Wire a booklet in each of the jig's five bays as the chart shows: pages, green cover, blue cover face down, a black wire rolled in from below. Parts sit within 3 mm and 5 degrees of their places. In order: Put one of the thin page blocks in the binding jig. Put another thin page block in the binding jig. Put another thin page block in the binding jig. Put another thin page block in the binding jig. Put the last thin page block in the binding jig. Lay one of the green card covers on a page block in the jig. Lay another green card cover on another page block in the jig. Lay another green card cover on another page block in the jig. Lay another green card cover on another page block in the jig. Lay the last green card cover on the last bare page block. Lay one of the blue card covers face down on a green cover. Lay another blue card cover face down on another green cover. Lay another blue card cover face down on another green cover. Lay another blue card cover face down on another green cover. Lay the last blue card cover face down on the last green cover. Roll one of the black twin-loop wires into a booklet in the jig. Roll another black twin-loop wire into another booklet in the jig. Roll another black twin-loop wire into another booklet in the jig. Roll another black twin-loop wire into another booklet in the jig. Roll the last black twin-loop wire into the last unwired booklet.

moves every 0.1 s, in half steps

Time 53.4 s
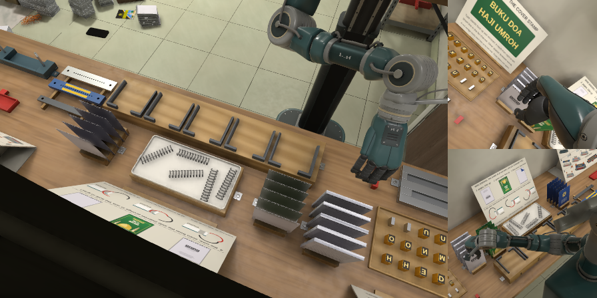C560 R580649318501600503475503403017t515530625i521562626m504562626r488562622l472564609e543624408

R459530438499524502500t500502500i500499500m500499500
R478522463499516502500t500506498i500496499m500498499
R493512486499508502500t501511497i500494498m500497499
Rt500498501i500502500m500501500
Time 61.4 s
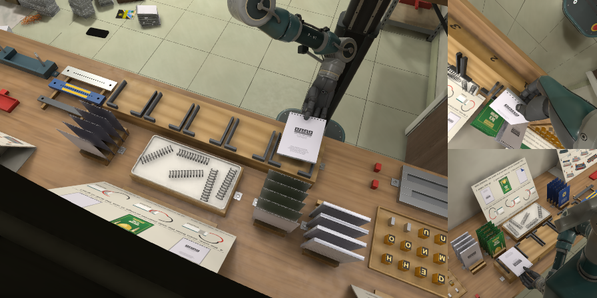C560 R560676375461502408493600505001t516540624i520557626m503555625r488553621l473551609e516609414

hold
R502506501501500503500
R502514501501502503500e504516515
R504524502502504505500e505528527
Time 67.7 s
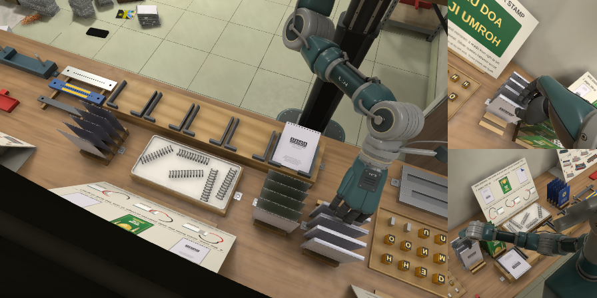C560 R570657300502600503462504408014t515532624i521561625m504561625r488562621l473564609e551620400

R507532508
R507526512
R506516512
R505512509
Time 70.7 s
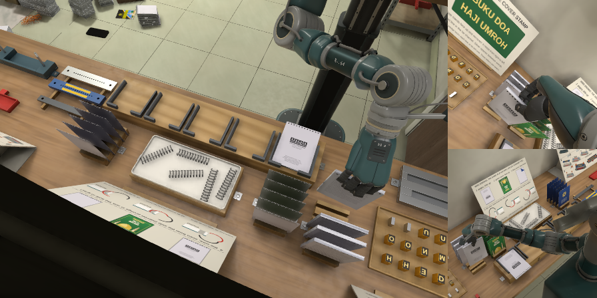C560 R571643312502600508479508403001t518540624i521557626m505554625r487551621l473553609e544621404

R488482567522434500500e421472513
R486492566526434501500t501539476i498474487r501497499e438472510
R484498566527434504500
R484504566528434507500
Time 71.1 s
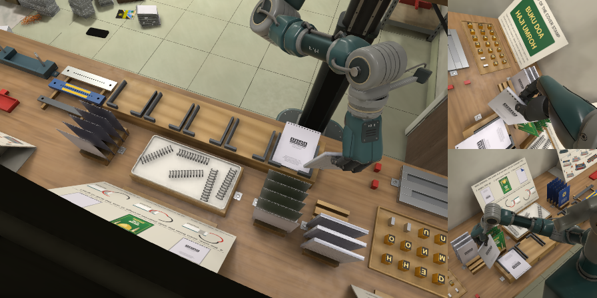C560 R567640325495598522520522404001t518540624i521557626m505554625r488551621l473553609e530616407

R482506565528434511500
R481508564527434513500
R478512565525434517500
R478514565524436520500
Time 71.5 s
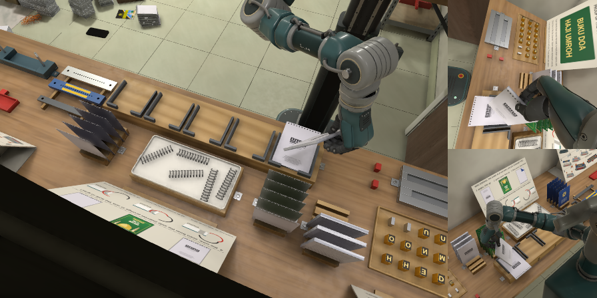C560 R561642341469590532562544435001t518540624i520558626m505554625r488551621l473553609e524612408

R478516565520436523500t500538477i499473486m500486492e462466502
R476516564519436525500e447444499
R473520565517438528500e449440500
R471524566512438530500t499540476i497475487e461460508
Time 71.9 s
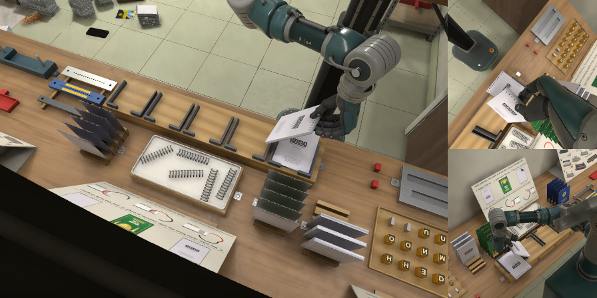C560 R555644352443579524573562471001t518539624i522556625m509554625r488551621l473553609e515602408

R471524566509438531500e465468512
R471526566507438532500e466468515
R470528563501438534500t499540476i497476488m496485491e469478523
R470530563498440532500e472490531
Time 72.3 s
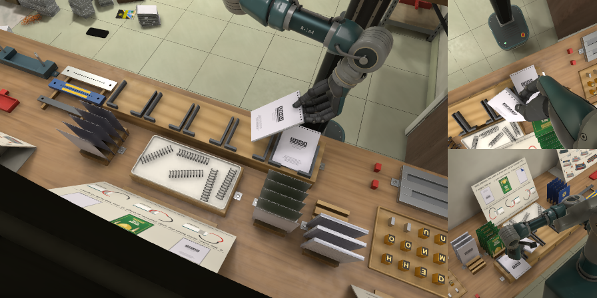C560 R547650367420559490558581511001t518539624i522556625m508554625r488552621l473553609e507596412

R469534560493440532500
R465536559489440532500
R464538556485440531500i498475487m500486492
R463542553482440529500e465502569
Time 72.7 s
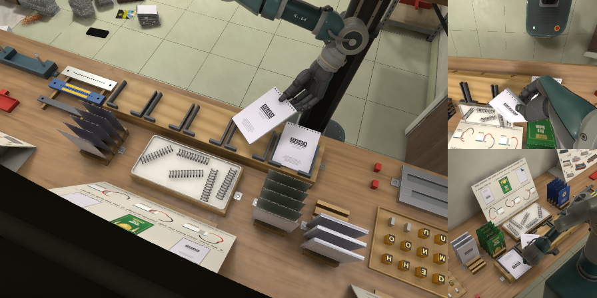C560 R538658378422536450528593524001t517539624i521557625m505554625r488551621l473553609e501596422

R463548549478440527500e466502579
R465552545475440525500e468498580
R468558535474446521500e475502581
R472562526477452516500e483512587
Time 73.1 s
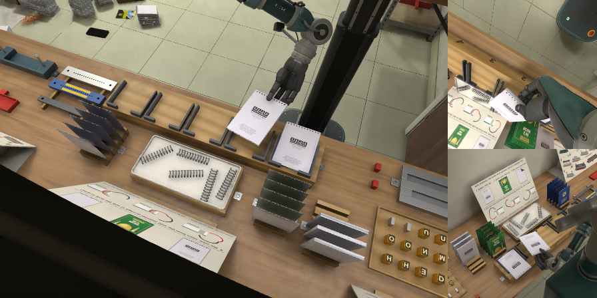C560 R532667386443514419503599515001t517539624i522556625m506554625r488552621l473553609e494597439

R481552517484466510500e492514572
R489536510490480506500e499510539
R496518500
Rt499539477i497476488
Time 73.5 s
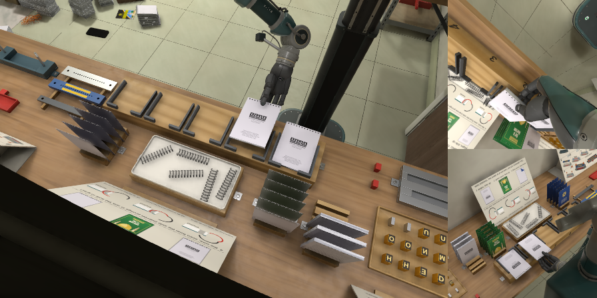C560 R528676389462502408494600505001t517539624i522556625m506554625r488552621l473553609e494599448

hold
hold
R502506501498500504500
R502514501497498505500
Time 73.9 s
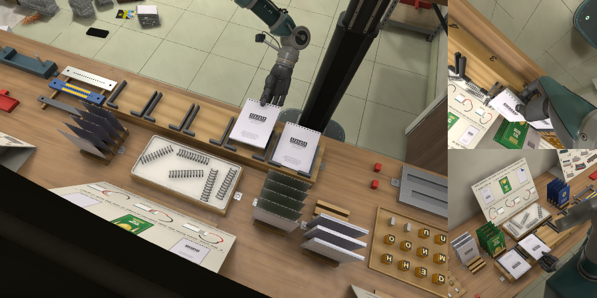C560 R528677388462501408493600505001t517539624i522556625m506554625r488552621l473553609e494600448

R502524501499498506500
R504532502499498506500
R502532501
R499528497501500498500
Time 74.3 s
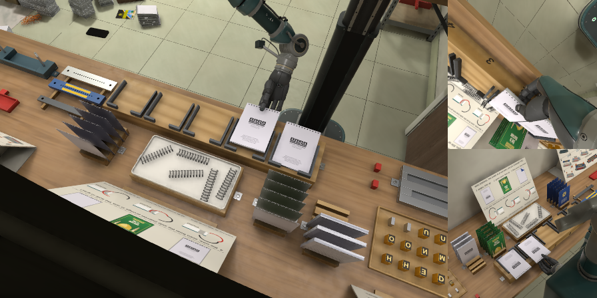C560 R528684388463500407489599504001t517539624i522556625m506554625r488552621l473553609e497604446

R498518490503500493500
R497510488505500489500
R496502489504500491500
R499500493503500495500t499531485i498481492m499488494
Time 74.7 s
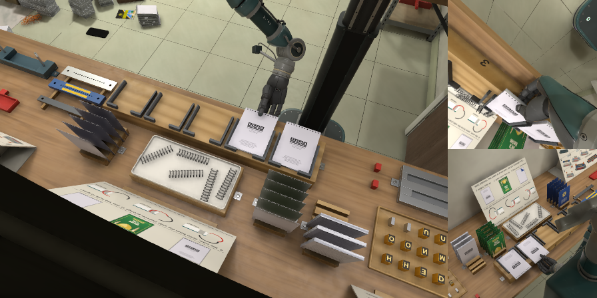C560 R527686386463504407495600506001t516539624i522556625m506555625r488553622l473553609e496603446

Rt499511496i499494498m499496498r500498499
Rt501500500i500501500m501500500r500499500l500501500
Rt501499500i501502500m501501500r500501500l500502500
Rt501499500i501502500m501502500r500501500l500503500
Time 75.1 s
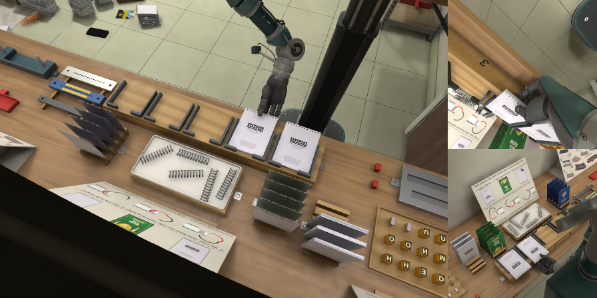C560 R527687386463505407496600507005t516537625i521557625m505556625r488554622l473553609e496603446

Rt500499500i501503500m500502500r500502499l500503500
Rt500495500i500506500m501506500r500507499l500507500
Rt499494500m500507500r500509499l499510500
Ri499503500m499505500r501509499
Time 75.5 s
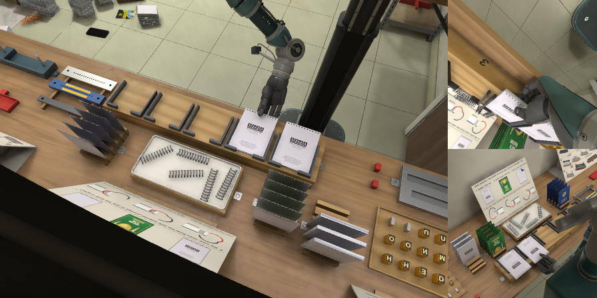C560 R527687385463505407496600507015t516532625i522563625m506561625r488560621l473561609e496603446

Rt499498500r500504500
hold
Rm499500500
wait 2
R504500506
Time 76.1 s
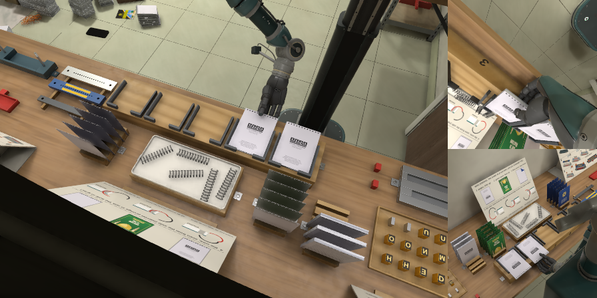C560 R527687385463505407496600507018t515530625i521563625m504563625r488564621l472566609e496603446

R508498515
R513498528
R519496538
R524484538498504495500e499506535
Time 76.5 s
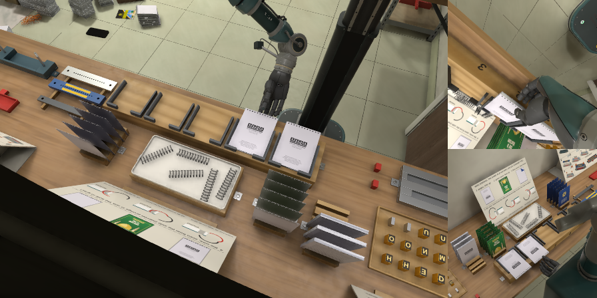C560 R530686392463505407497600507018t515530625i521563625m504563625r488564621l472566609e496603448

R527468531496512489500t500502500i500498500m500498500r500498500l500498500
R534446503490526480500t500507498i500497499
R541432471484540468500t500502500i500498500r500499500
R544432446482550458500r500499500
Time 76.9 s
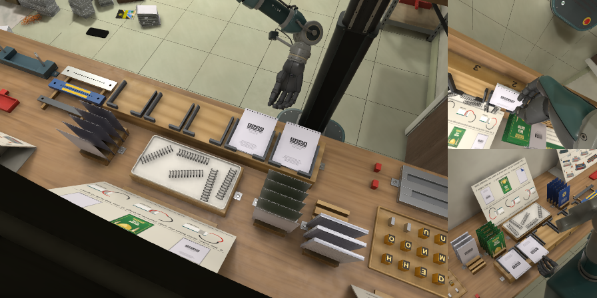C560 R536674390444507418517599497012t515534624i521561625m504562625r488563621l472564609e496605451

R547438434480556453500
R546444427480558453500
R546450422480558453500
R543454419478556454500e540528439
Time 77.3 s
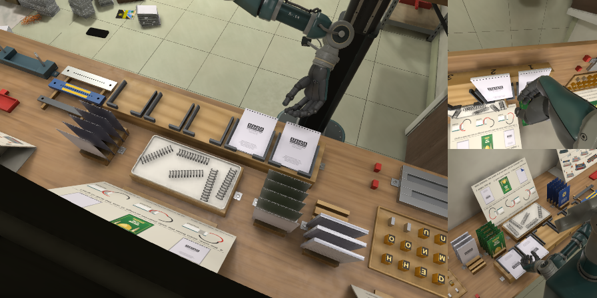C560 R545663375419522446544585470014t515533625i521561625m504561625r488562621l472564609e503612441

R541458415478556454500
R540460413480556453500
R538462412480556453500
R536464411479556452500
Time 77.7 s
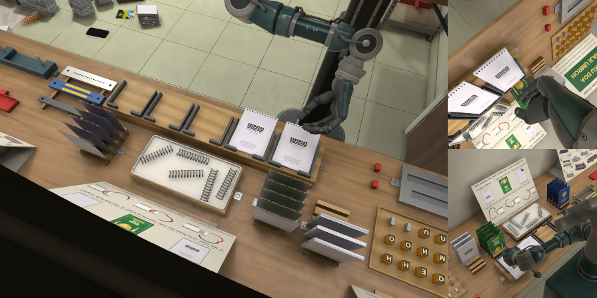C560 R553656357415547478549560437014t515533625i521561625m504561625r488562621l472564609e514618428

R533468412479556452500
R530472410478556454500
R529474407478556454500
R526478408479556452500
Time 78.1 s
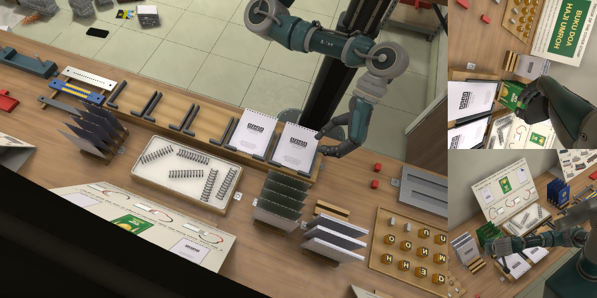C560 R559651338433574502533532411014t515533625i521561625m504561625r488562621l472564609e527622417

R524480407479556452500e558502452
R523484407478556454500e557496454
R518488407478556454500
R514492405478556454500
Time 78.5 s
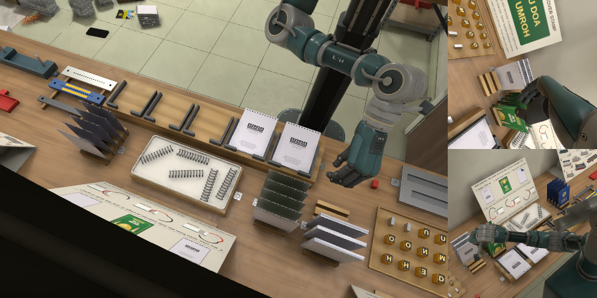C560 R565649317467594512499512401014t515533625i521561625m504561625r488562621l472564609e541622407

R512500406480556455500
R507510406480550459500
R504518409481542466500e525466457
R501520429486528478500e501460461
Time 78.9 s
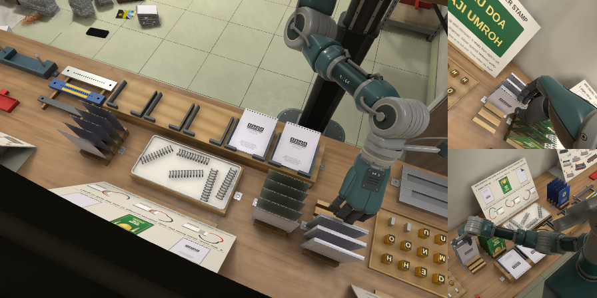C560 R567652297500600506467505406014t515533625i521561625m504561625r488562621l472564609e551617398

R495516455492516489500e494466471
R496508480e496480485
hold
hold
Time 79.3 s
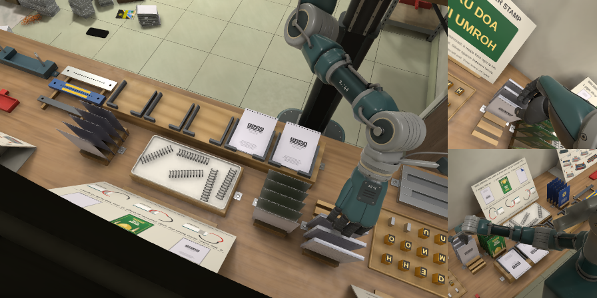C560 R567654293503600503463504407014t515533625i521561625m504561625r488562621l472564609e550613394

hold
hold
R502506501
R502514501e495494496
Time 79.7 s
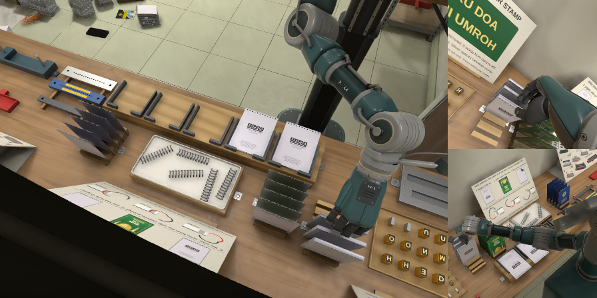C560 R567654293503600503463504407014t515533625i521561625m504561625r488562621l472564609e550613394

R504524502499502502500e493492497
R503532504e498498499
R507532508
R507526512
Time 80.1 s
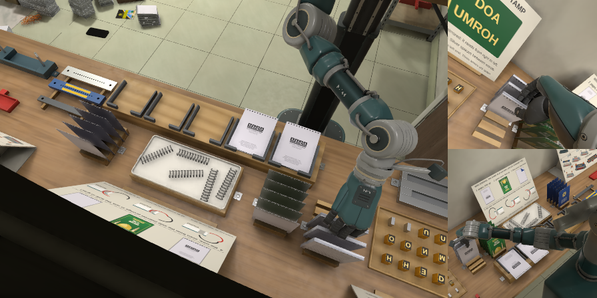C560 R567661293502600503462503408014t515533625i521561625m504561625r488562621l472564609e549613395

R507516512
R504514511
hold
hold
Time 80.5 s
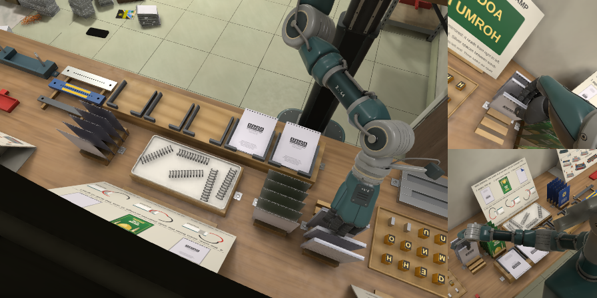C560 R568663295502600503462503408013t515533625i521561625m504561625r488562621l472564609e549615396

Rt500503500i500497500m500498501r500498501l500498500
Rt500505500i500495500m500496500r500496501l500496500
Rt500505500i500495500m500495500r500496500l500496500
Rt500505500i500494500m500494500r500494500l500496500
